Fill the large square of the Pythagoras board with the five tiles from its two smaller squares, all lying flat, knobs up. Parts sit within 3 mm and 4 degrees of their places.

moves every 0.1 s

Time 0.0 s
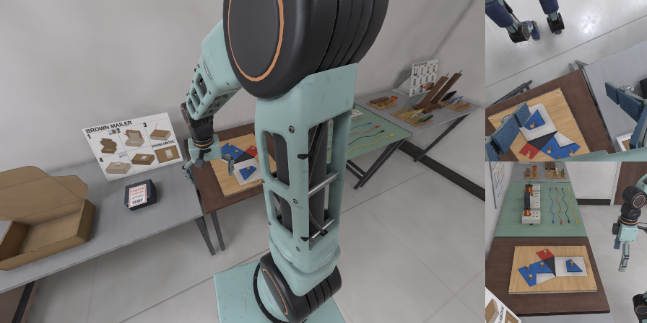C547 R471629351500600500403500474138e511508293

hold
B505500500
B518500500
B533500501
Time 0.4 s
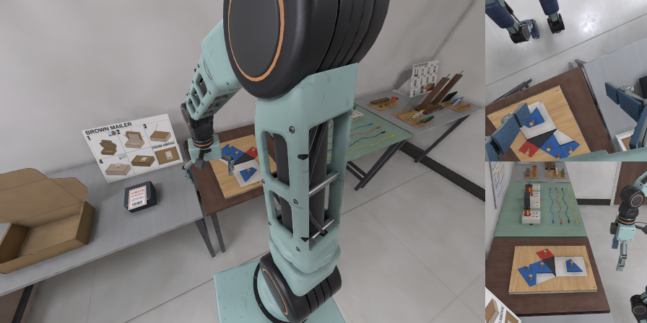C546 R470629351500600500403500474138e511507292

B540500501
B536500500
B522500500
hold
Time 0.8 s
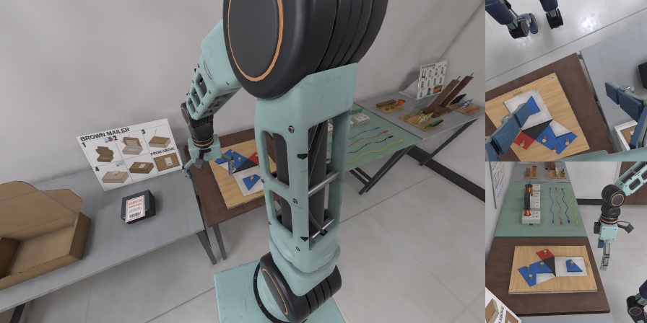C547 R471630351500600499403500474138e511508292

hold
hold
hold
hold
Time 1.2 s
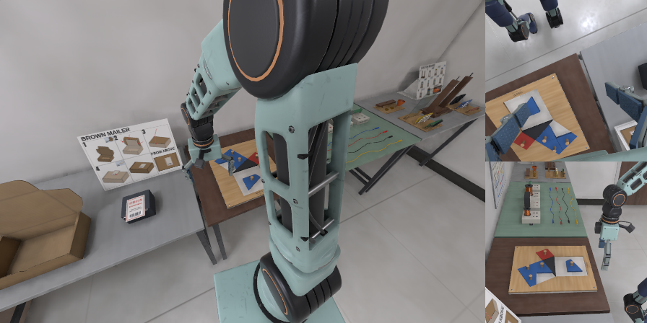C547 R471629351500600499403500474138e511508293

hold
R504503503500498500460
R508508508500496500460
R515515515500494500460
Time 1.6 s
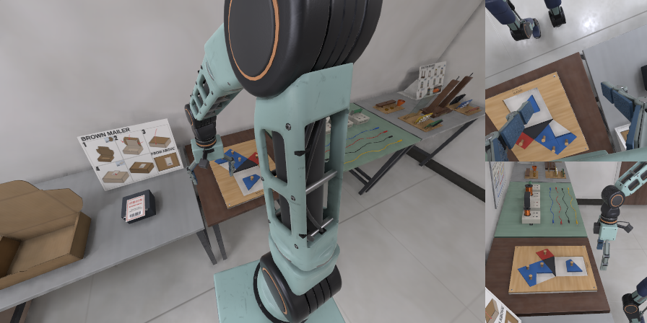C547 R473632353500600499405500470122e511508294

R521520522500491500460
R526525526500489500460
R529527528501488500460
R530527529501487500460
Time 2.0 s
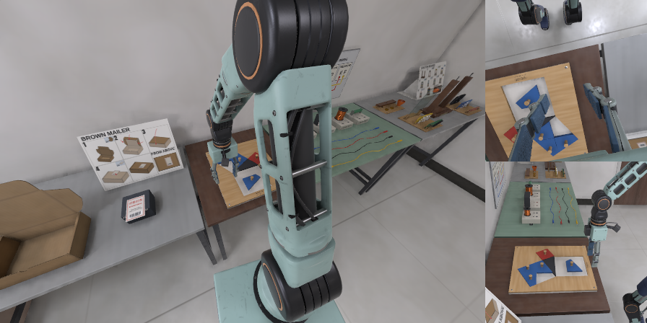C547 R485643364500600499411500454064e511512305

R529527529501487500473
R529527528501487500500
R529527528501487500500
R529527528501488499500
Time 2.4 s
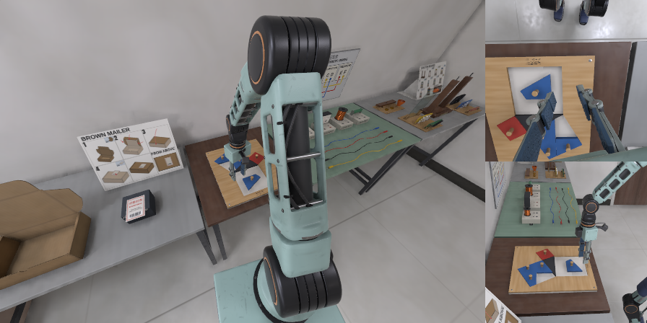C547 R497655377500600499422499438045e515519318

R528527529501488499500
R528528528501487500500
R528527527501487500500
R525526524501490500500
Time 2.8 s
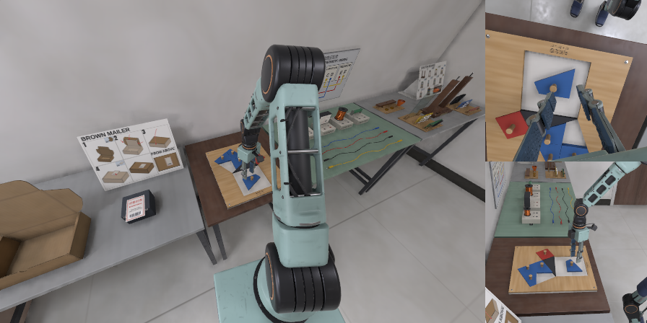C547 R509667389500600500435500424045e522530331

R520525520501492500500
R512519512501495500500
R505512505
R501504501501499499500
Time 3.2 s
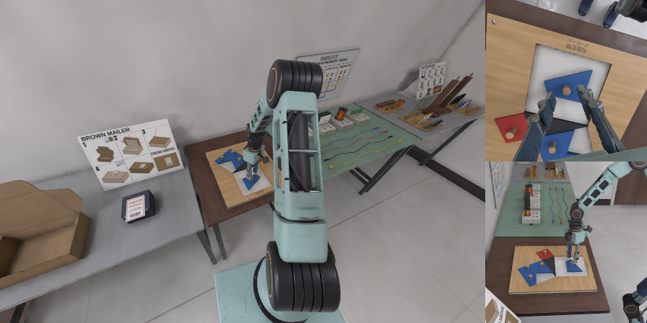C547 R514674393500600500440500420045e525537338

hold
R499500500500500500500
hold
R500502500
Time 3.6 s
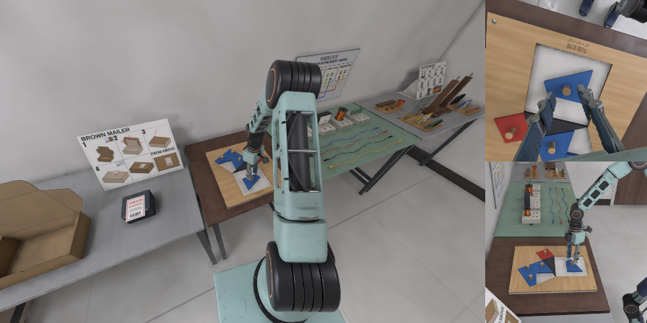C547 R514674393500600500440500420045e525537338

R500509499
R499518499
R499518499
R500513500
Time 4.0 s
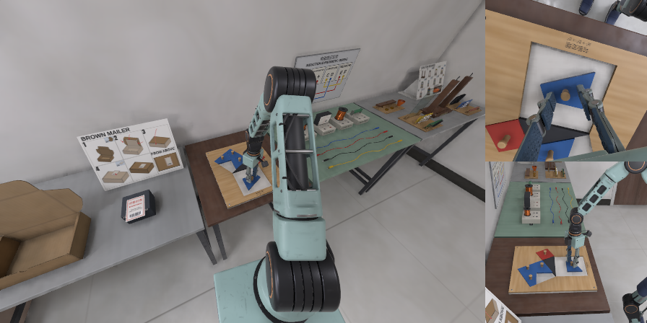C547 R514681393500600500440500420045e525540340

R500506500
hold
hold
R500499500500501500460
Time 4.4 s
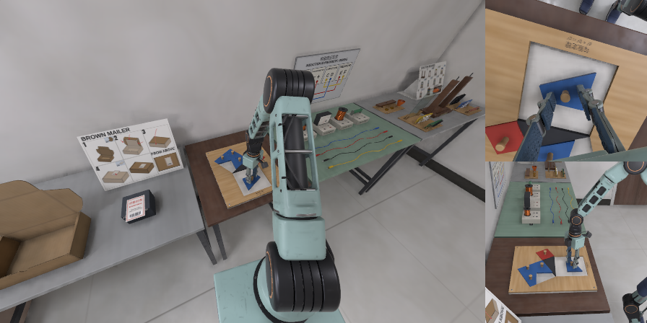C547 R514682393500600500440500420045e524542341

R500500500500501500460
R500500500500500500460
R500500500500500500464
hold
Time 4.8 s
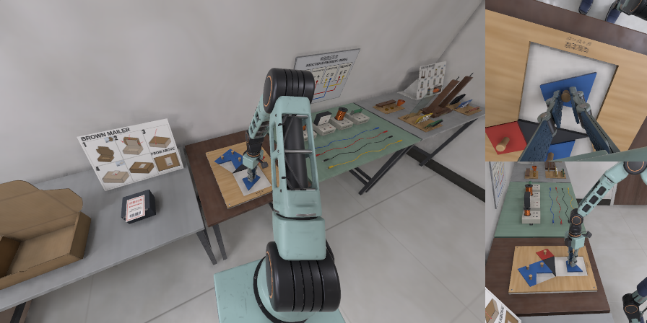C547 R514682393500600500440500420016e524541341

hold
hold
hold
R500489500
R500479500500503500500
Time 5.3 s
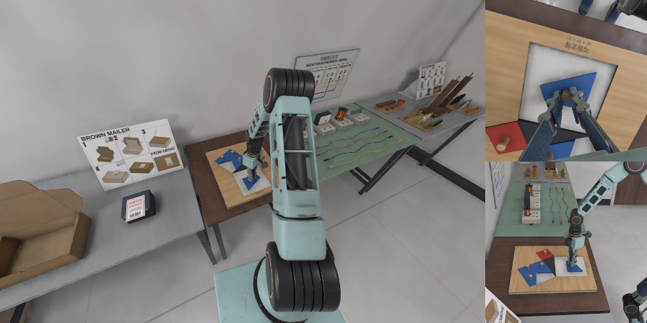C547 R514681393500600500440500420016e524540340

R500483500500518500500
R500494500499535500500
R500500500499544500500
R500500500500545500500
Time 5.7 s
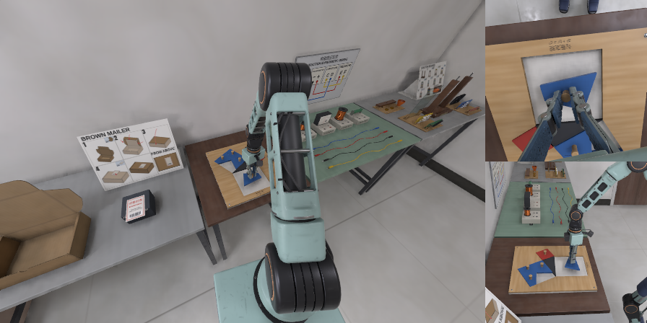C547 R514676393500600499411500454016e520538338

R500500500501545500500
R500500500500544500500
R500500500500544500500
R501500501500541500500
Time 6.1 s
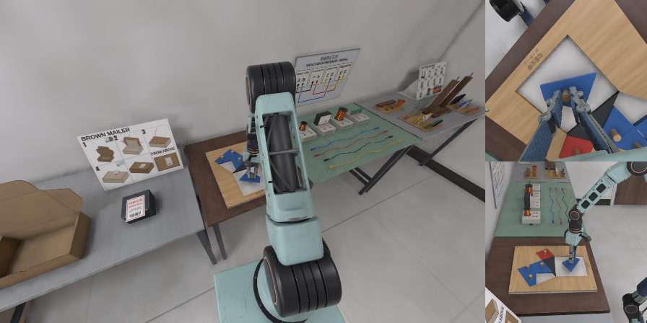C547 R513676393500600500402500520016e513538337

R503500504500528500500
R505500510500513500500
R510500519500508500500
R515500526500510500500
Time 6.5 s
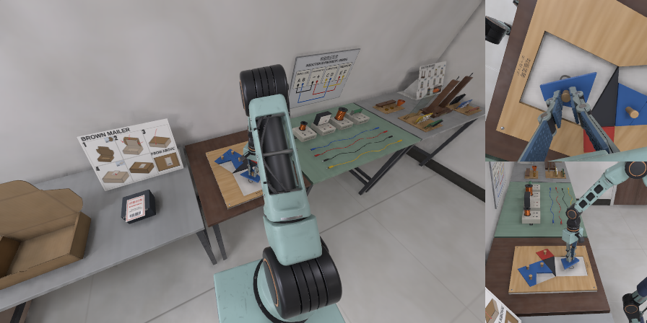C547 R516676398500600499412500548016e511541339

R517501529500511500500
R515502527500510500500
R509504518501507500500
R505505508
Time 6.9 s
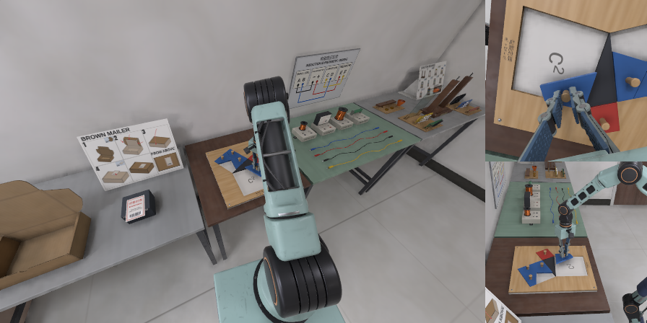C547 R522677408500600499420500560016e513548344

R502503502501501500500
R500501501
hold
hold
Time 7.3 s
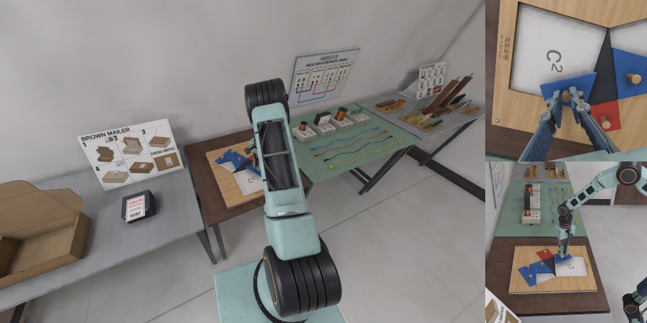C547 R522678409500600499421500561016e514549345

R500502499500500499500
R500505499499500499500
R500507499
R500507501
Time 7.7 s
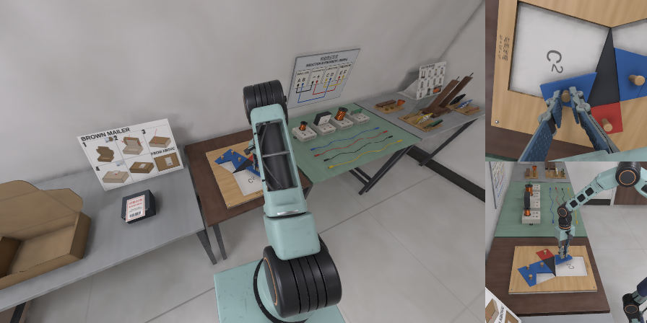C547 R522679409501600499420501561016e513550345

R501506501
R501505502
R501503502
hold
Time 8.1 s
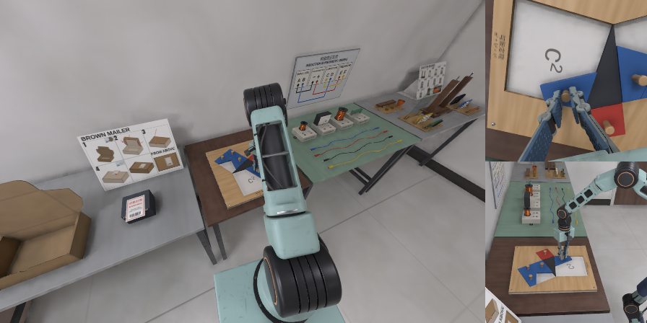C547 R523682409500600498420501561016e513552346

R500501500
hold
hold
R500501500500500500515
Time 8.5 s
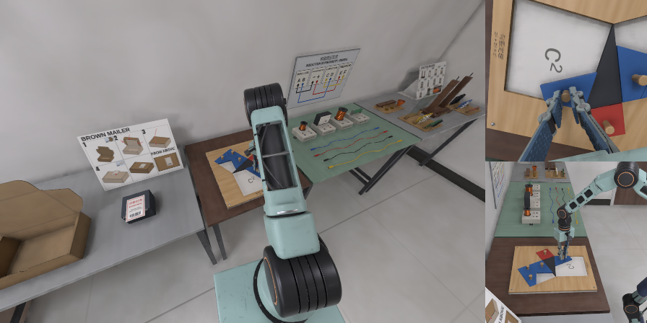C547 R523682409500600499420501561016e513552346

hold
R500500500
hold
R500496500500500500514
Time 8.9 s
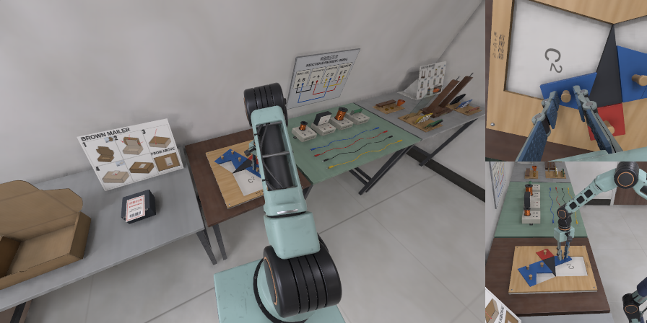C547 R523682409500600499420501561031e513552346

R500490500
R497481502500497500500
R492473506500493500500
R486475511500488500500
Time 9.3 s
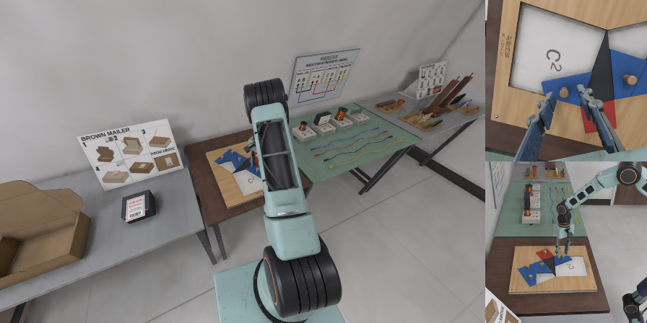C547 R521674411500600499418501557045e513548344

R481486515500484500500
R478496517500482500500
R477500517500481500500
R478500517500481500500
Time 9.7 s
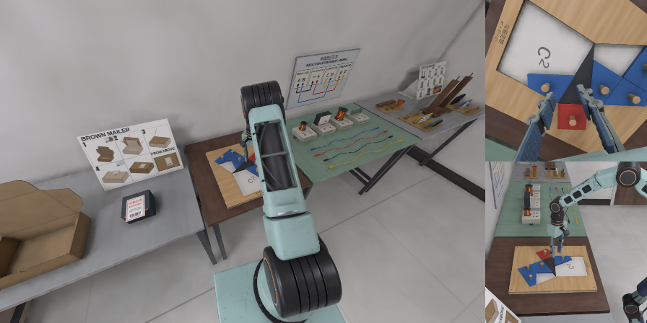C547 R512670418500600499406501533045e511551345

R478501517500481500500
R478501518501481500500
R477501517501481500500
R479501516500482500500
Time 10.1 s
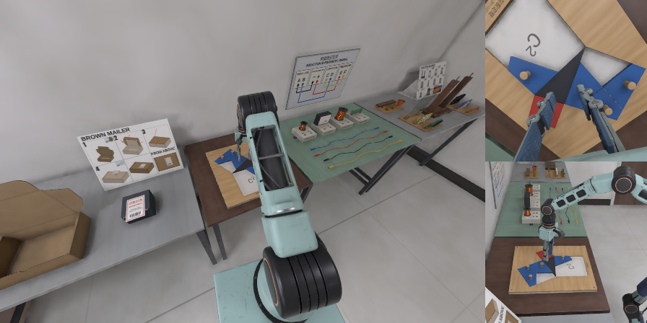C547 R503671425501600500400501505045e509558349

R481504515500484501500
R486507512501488501500
R493509506501493500500
R497507502
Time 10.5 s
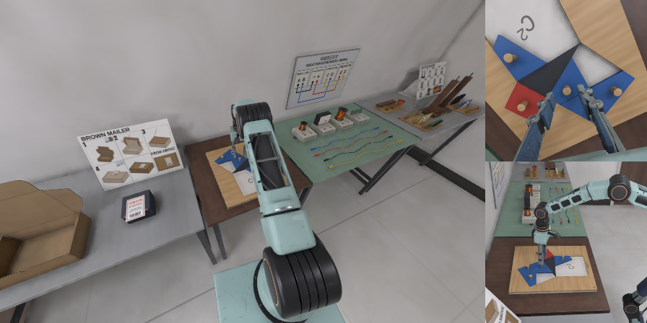C547 R497673430500600500401500486045e507566351

hold
hold
hold
R500510501
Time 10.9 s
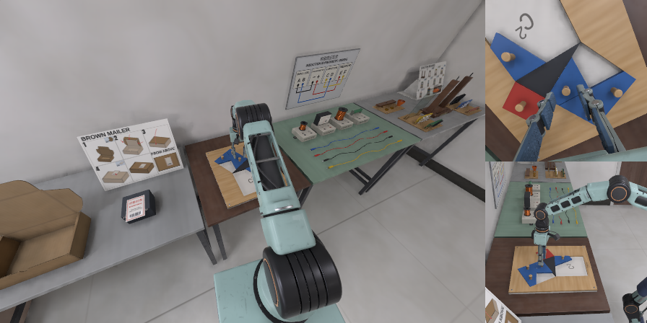C547 R496674430500600500401500486045e507566351

R500519501500500501500
R500520500
R501513500
R500506500
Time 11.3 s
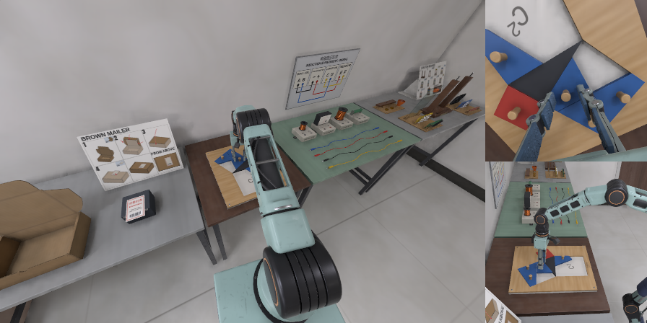C547 R496681430500600500401500486045e508571353

hold
hold
R500500500500500500460
R500500500500500500460
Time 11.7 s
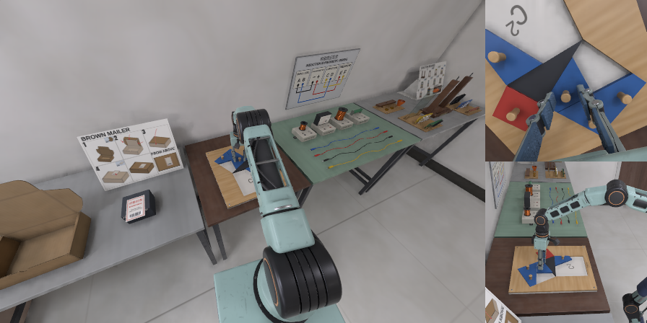C547 R496682430499600500401500486043e508571353

R500500500500500500460
R500500500500500500466
hold
hold
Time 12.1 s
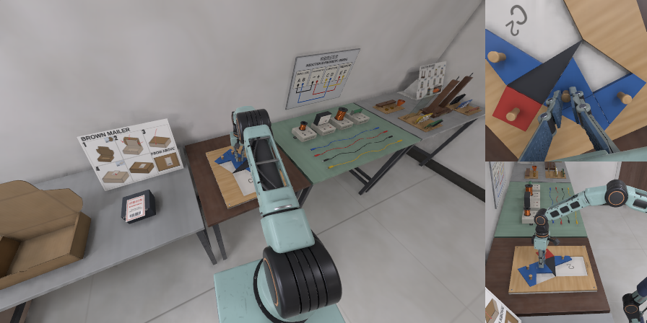C547 R496682430499600500401499486016e508572353

hold
hold
R500494500
R500487499
R501476495
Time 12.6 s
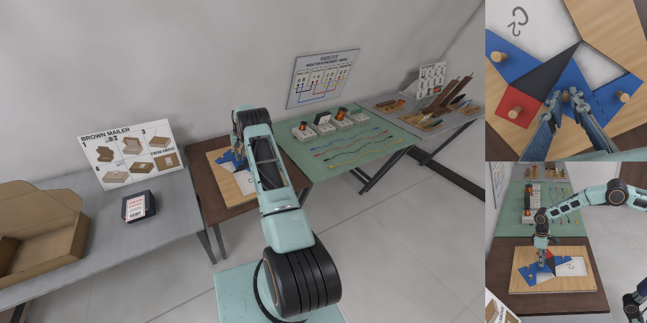C547 R496679430499600500401499486016e508569352

R502470487
R503474474
R505484463
R506495456
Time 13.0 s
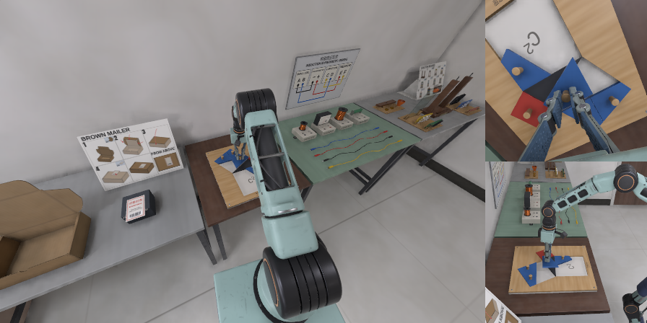C547 R498669420499600501401500486016e508552346

R505503456
R504515465
R503522476
R501519487
